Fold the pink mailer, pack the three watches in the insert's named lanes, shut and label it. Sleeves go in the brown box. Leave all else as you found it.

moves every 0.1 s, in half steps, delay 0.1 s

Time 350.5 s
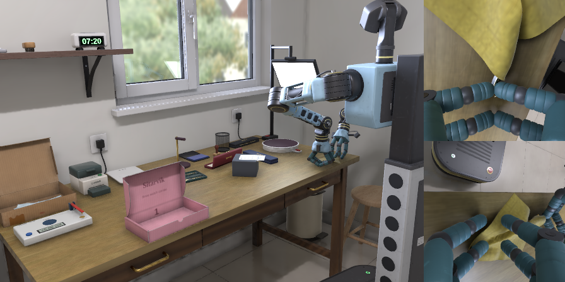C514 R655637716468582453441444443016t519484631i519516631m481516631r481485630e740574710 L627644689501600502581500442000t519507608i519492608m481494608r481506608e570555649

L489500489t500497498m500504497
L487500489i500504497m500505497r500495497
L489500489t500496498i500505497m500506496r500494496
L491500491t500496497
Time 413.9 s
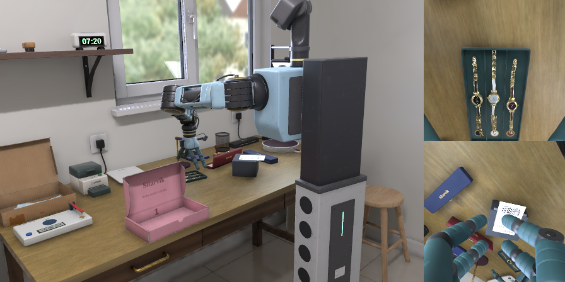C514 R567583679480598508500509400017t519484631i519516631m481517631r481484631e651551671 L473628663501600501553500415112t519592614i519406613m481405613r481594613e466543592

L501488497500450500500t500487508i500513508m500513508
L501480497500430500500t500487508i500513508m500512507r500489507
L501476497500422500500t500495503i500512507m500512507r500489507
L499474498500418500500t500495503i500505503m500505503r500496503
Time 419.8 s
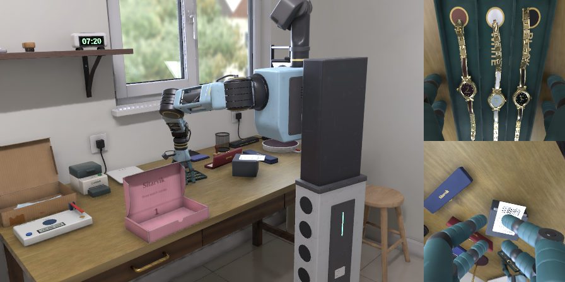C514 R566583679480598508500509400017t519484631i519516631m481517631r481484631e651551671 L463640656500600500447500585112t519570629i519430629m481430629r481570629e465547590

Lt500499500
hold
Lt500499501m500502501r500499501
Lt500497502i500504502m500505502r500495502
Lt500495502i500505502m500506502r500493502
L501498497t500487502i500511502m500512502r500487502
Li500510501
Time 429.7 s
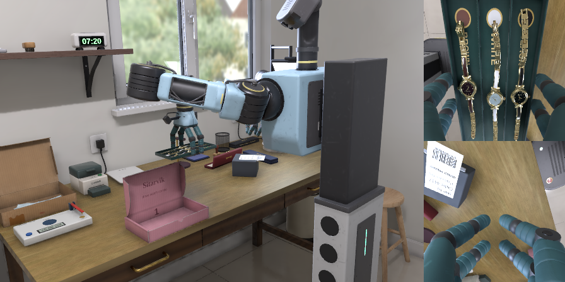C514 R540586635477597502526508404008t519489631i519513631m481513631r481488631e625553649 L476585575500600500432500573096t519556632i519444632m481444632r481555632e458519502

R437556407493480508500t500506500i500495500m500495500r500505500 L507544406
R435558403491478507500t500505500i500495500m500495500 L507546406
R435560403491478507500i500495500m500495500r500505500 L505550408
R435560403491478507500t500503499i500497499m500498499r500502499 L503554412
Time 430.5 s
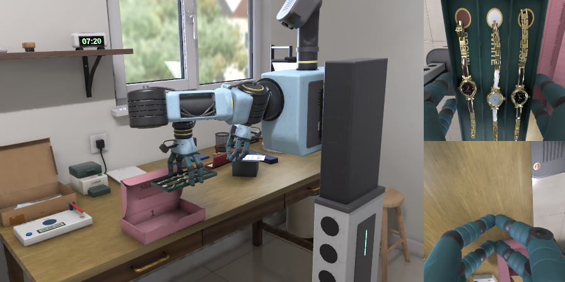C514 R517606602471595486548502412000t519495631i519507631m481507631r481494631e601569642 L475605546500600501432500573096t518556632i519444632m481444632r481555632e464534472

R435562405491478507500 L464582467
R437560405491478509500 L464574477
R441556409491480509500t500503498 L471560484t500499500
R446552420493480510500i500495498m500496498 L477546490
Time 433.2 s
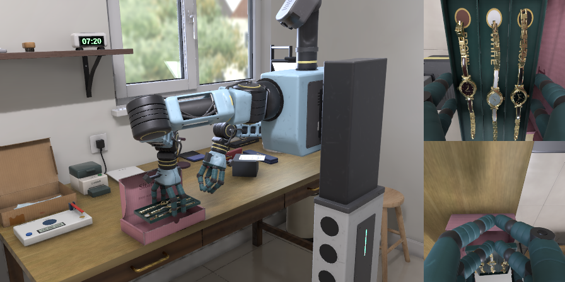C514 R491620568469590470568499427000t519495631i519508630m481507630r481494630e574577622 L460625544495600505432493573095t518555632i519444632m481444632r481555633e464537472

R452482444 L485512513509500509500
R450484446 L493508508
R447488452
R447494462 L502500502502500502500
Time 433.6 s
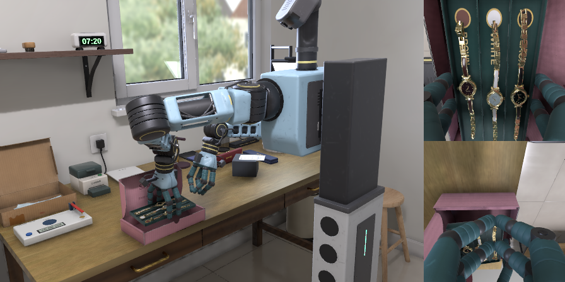C514 R484618561469590470568499427000t519495631i519508630m481507630r481494630e567575616 L457627546491599509433487573095t518555632i519444632m481444632r481555633e464538473

R446498472 L502498500
R453500482
R465500489
R480500495
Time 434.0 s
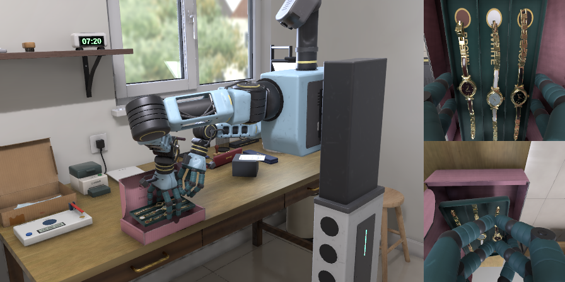C514 R475618555469590470568499427000t519495631i519508630m481507630r481494630e560572608 L457627546491599510433486573095t518555632i519444632m481444632r481555633e464538473

hold
R498500500
hold
hold
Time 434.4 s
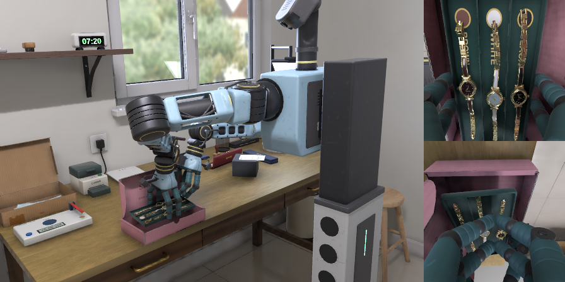C514 R472618554468590470568500427000t519495631i519508630m481507630r481494630e558571606 L457627546490599510433486573095t518555632i519444632m481444632r481555633e464538473

L502498500
R504500500 L502500500
R504506500 L502504500
R504510500 L502508500
R502512500 L502510500
R502512500 L502512500
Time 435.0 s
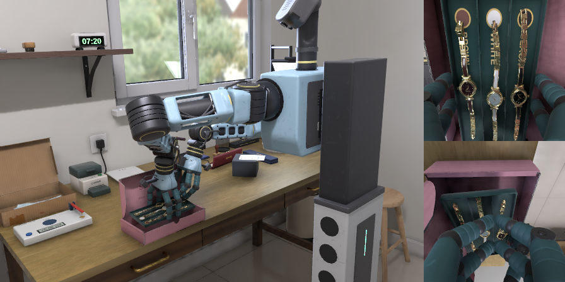C514 R472619555468590470568500427000t519495631i519508630m481507630r481494630e558571606 L457628547490599510433486573095t518555632i519444632m481444632r481555633e463538473

R502514500 L504512500
R502514500 L504512498e500508504
R504514500 L504510498e500510504
R504514500 L502510500e500510502
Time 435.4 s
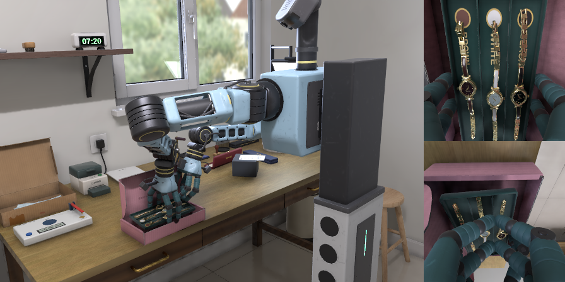C514 R472622555468590470568500427000t519495631i519508630m481507630r481494630e558572605 L457630547491599510433486573095t518555632i519444632m481444632r481555633e463539474

R504514500 L502510500
R502514500 L502512500498500498500
R502512500 L502512500496500498500
R502514500 L502510500496500496500
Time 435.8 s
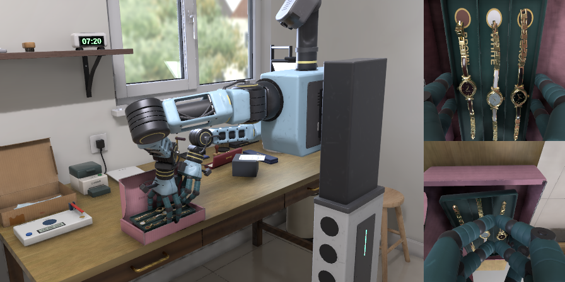C514 R472624555468590470568500427000t519495631i519508630m481507630r481494630e558573604 L457632547491599510433486573095t518555632i519444632m481444632r481555633e463540475

R504514500 L502510500494500496500
R504514498 L502510500494500496500
R504512498 L502512500494500496500m500503501
R502512500 L502512500494500496500
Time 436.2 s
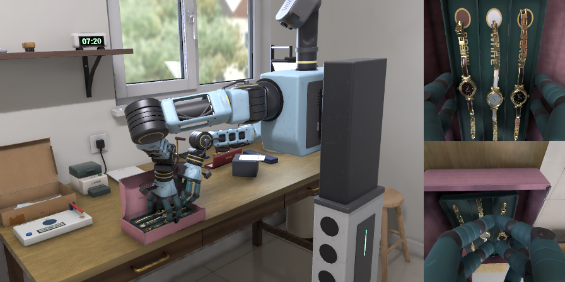C514 R472627555468590470568500427000t519495631i519508630m481507630r481494630e559574604 L457635547494600507433491573095t518555632i519444632m481444632r481555633e461540478

R502512500 L502512500494500496500
R502514500 L502510500494500496500
R502514500 L502510500
R504514500 L502510500496500496500
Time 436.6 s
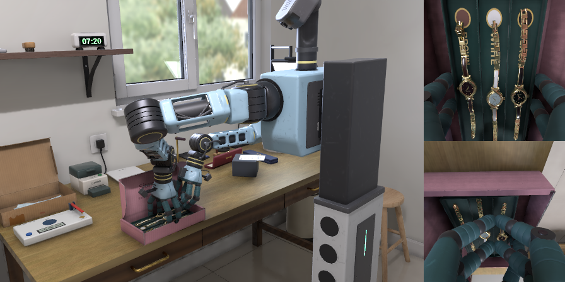C514 R472629555468590470568500427000t519495631i519508630m481507630r481494630e559574603 L457637547496600504432494573095t518555632i519444632m481444632r481555633e461541480

R504514500 L502510500496500496500
R504514500 L502510500494500496500
R502514500 L502512500
R502514500 L502512500496500498500
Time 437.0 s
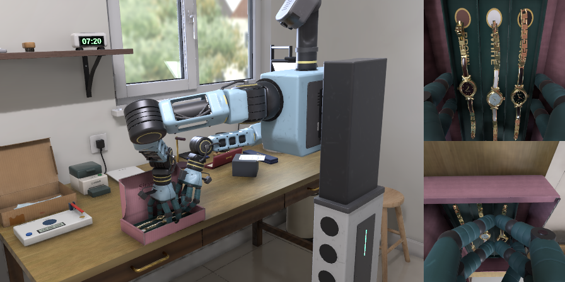C514 R472631555468590470568500427000t519495631i519508630m481507630r481494630e559575602 L457639547499600502432498574095t518555632i519444632m481444632r481555633e460541482

R502512498 L502514498t500498500i500504500m500504500r500496500
R502498500 L502498500500500500500
Lt500497500
L502498500m500505501r500495501
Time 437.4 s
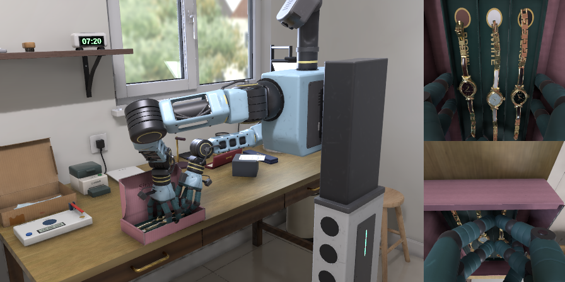C514 R472633554468590470568500427000t519495631i519508630m481507630r481494630e559575602 L457639547500600500432500574095t518555632i519444632m481444632r481555632e460542483

Li500504501
hold
hold
hold
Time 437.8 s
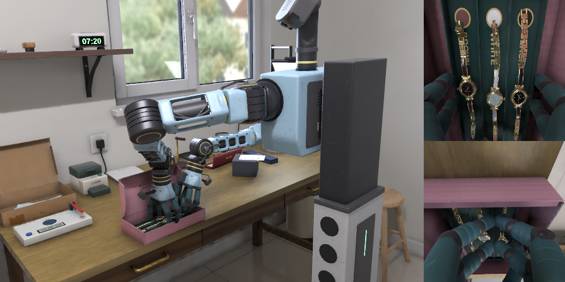C514 R472632555468590470568500427000t519495631i519508630m481507630r481494630e559575602 L457639547500600500432500573094t518554632i519444632m481444632r481554632e460542483

R502502500
R504506500
R504512498
R504514500e498498498
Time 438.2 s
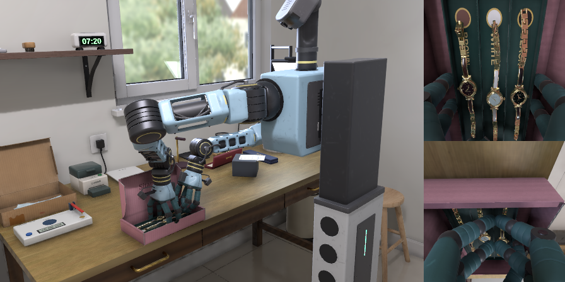C514 R472633555468590470568500427000t519495631i519508630m481507630r481494630e559575602 L457639547500600500432500573093t518554632i519445632m481445632r481554632e460542483

R502514500e496494500
R502512500e494490502
R502514498e494492498
R502514500e494492498
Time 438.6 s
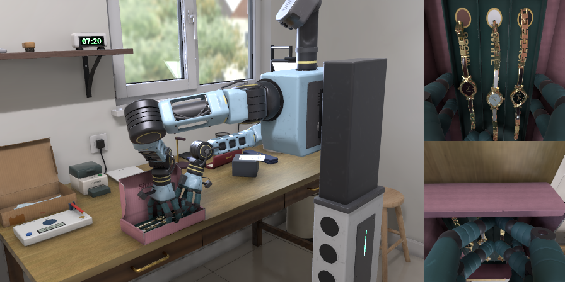C514 R472635555468590470568500427000t519495631i519508630m481507630r481494630e559575602 L457639547500600500432500574093t518554632i519445632m481445632r481554632e460542483

R504498500t500505498i500490496m500491496r500509496e500500498 L502498500
Rt500511494i500482490m500482490r500518490
R502496500t500514492i500477487m500478487r500522487
hold
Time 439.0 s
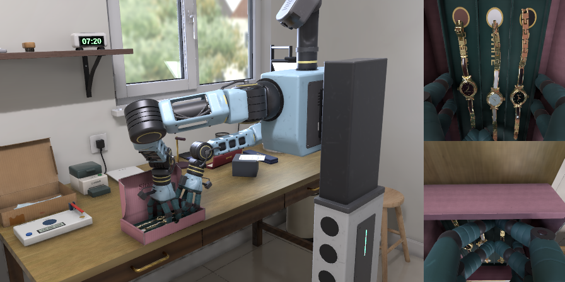C514 R472636555468590470568500427000t518496630i519506630m481506630r481495630e559574602 L457639547500600500432500574095t518555632i519444632m481444632r481555632e460541483

Rt500514493i500478488r500521488
hold
Rt500515493 Li500504501m500504501r500497501
R502504500t500509496i500486494m500487494r500513494 Lt500499500i500501500m500501500r500499500
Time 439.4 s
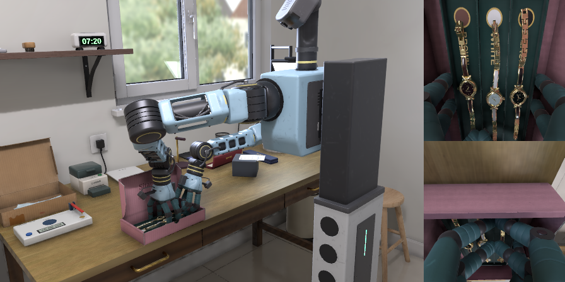C514 R472635555468590470568500427000t518496630i519506630m481506630r481495630e559574602 L457639547500600500432500574095t518555632i519444632m481444632r481555632e460541483

R502506500t500502500i500496499m500497499r500503499 Lt500502500i500498500m500498500r500502500
R504506500t500501500i500497499m500498499r500501499e498496502 Lt500504500i500496500m500496500r500504500
R504506500t500507497i500489495m500490495r500510495 Lt500505500i500495500m500496500r500505500
Rt500513493i500480489m500481489r500519489 Li500497500m500497500
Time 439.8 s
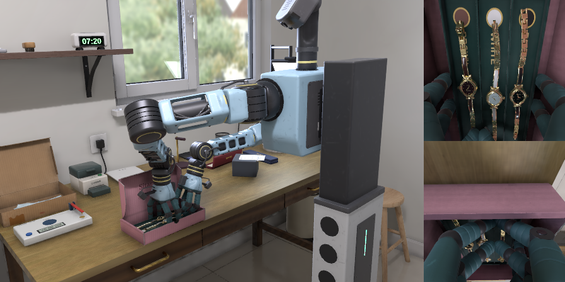C514 R472636554468590470568500427000t518495631i519507630m481507630r481494630e558574602 L457639547500600500432500574098t518556632i519442631m481442632r481556632e460541483

Rt501515491i500477486m500478487r500522487 L500498500
Ri500477487 L494494494
Rt500514492m500479488r500521488 L489490489t500502500m500501500r500502500
L483486483m500501500
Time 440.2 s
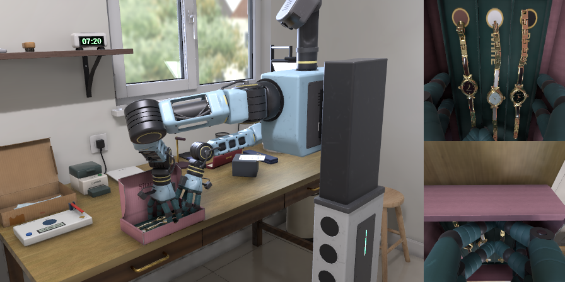C514 R472636555468590470568500427000t518496630i519507630m481506630r481495630e558574602 L457639546500600500432500574104t518559632i519439631m481439631r481558633e460542483

L481484481r500502499
Rt500515493m500478488 L481482481t500502499
L481484481r500502499
L481484483r500502500
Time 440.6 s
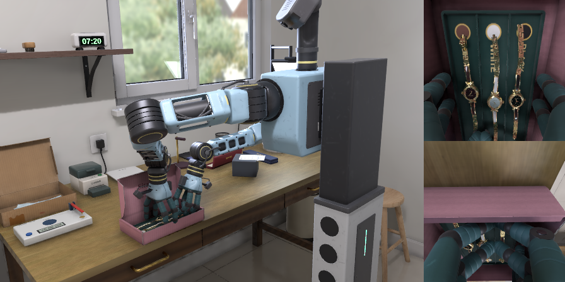C514 R472636555468590470568500427000t518496630i519506630m481505630r481495630e558574602 L453636543500600500432500574104t518560632i519439632m481440632r481560632e461541478

Ri500477487 L481484483
L481484481
L481484483
L487488487
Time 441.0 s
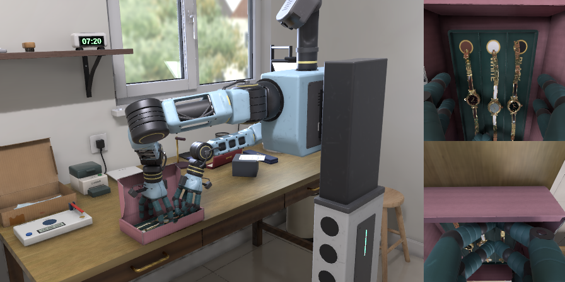C514 R472636555468590470568500427000t518497630i519507630m481505630r481495630e558574602 L450634541500600500432500574105t518560632i519439632m481440632r481560633e462540476

hold
Lt501501500
Lr500501499
Lt501500500
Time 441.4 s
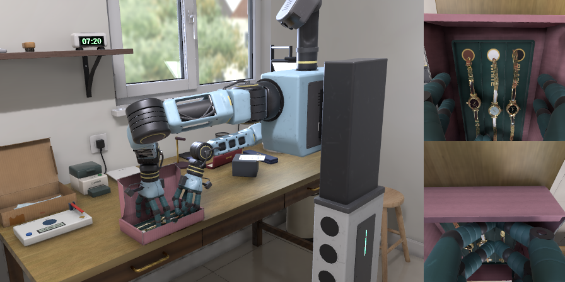C514 R472636555468590470568500427000t518497630i519507630m481505630r481495630e558574602 L449633539500600500432500574105t519560632i519439632m481440632r481560632e463540474

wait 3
L500500500t499500500
Lr500501500
hold
hold
Rt501518490i500473484m500475484r500526484 L504492502t500494499i500507499m500507499r500495498
R502500500t501524484i500464474m500466474r500534474 L506486504t500491499i500510499m500510499r500492498
R502480500t501525483i500463472m500465472r500535472 L508482507t500494499i500507500m500506500r500494499
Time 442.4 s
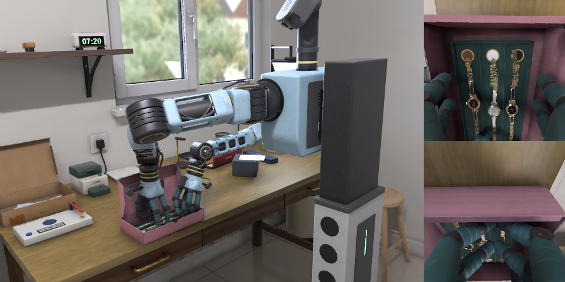C514 R472636555468590470568500427000t518497630i519506630m481505630r481495630e558574602 L449632539500600500432500574094t518554631i519444631m481445631r481556632e463540474

R504456500t500525483r500535472 L510478507t500491501i500515502m500515502r500486502
R510426501500500502500i500463471m500465472 L526464506t500496500i500504500m500505500r500496500
R522410504 L546448505t500495500i500510500m500510500r500490500
R543414509 L566428497t500497500i500501499m500501499r500494499
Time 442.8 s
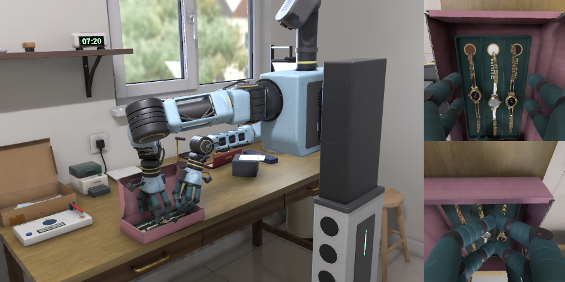C514 R473627555468590470568500427000t518497630i519506630m481505630r481496630e558571607 L452627540500600500432500574078t518547631i519453632m481454632r481547632e464539472

R563428521 L577412490t500496499i500502499m500503499r500498499
R573452542 L565396489t500496500i500503500m500502500r500497500
R576472562500500500500 L547384491t500499500i500502500m500503500r500497500
R575490576498500500500t500522485i500466475m500468476r500532476 L526382496t500487499i500520498m500520498r500479497
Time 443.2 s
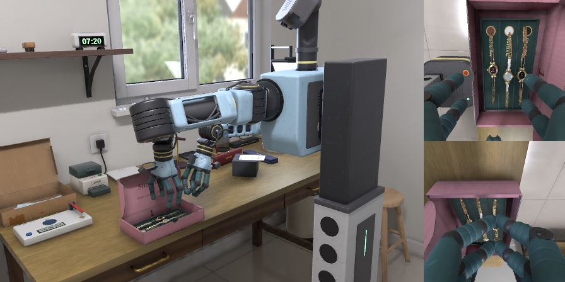C514 R481618559467590470568501426000t518497630i519506630m481505630r481496630e563571615 L461614539499600501432499573071t518543631i519456631m481457631r481543631e467538466

R572498582498500502500t500516490i500474483m500475484r500524484 L514388501t500498500i500502500m500501500r500499500
R566502579498500502500t500510494i500482490m500484490r500516490 L508406503r500503500
R561502575498500502500t500503498i500492496m500494496r500506496 L506426502
R550504560498500502500t500499500i500499499m500500499r500500499 L506454500
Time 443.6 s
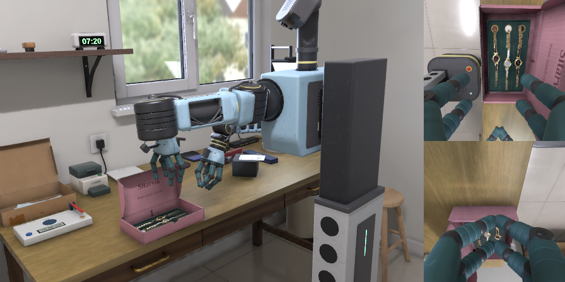C514 R493617573466589470567501426000t518496630i519506630m481506630r481495630e578572630 L463595539499600501432499573064t518540631i519460631m481460631r481539631e470536463

R539504547498500502500m500500499r500500499
R524502528
R513500515
L502498500
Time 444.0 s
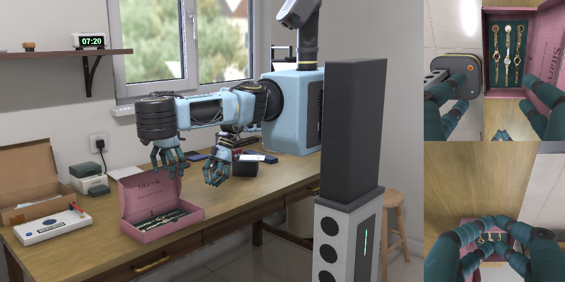C514 R498618579465588469567501426000t518494630i519508630m481507630r481493630e584573634 L464593539500600500432500574066t518541631i519459631m481459631r481541631e470536463

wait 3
Rm500498499
Rr500502499
L504498500
Rt500502499i500497499
Rm500497500r500503500
hold
hold
Rt500497501i500502501m500502501r500498501
